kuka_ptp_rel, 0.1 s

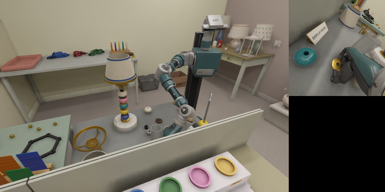R joints 89 33 -113 65 59 -69 113, 716 -280 -3, 15 7 -99, 43 -91 0, 24, tips 16 20 107, 17 74 107, 6 43 69, -10 40 61, -21 40 55. Torso joints 531. Base. Camera 1259 -374 659, -85 -9 -52, -9 100 -1

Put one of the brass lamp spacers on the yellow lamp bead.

PTP_REL {A1 2.07, A2 0.31, A3 -0.73, A4 1.32, A5 1.07, A6 -0.69, A7 -0.47}
GRIP(9.2)
SET_little({little_x -0.4, little_y -0.2, little_z -1.4})
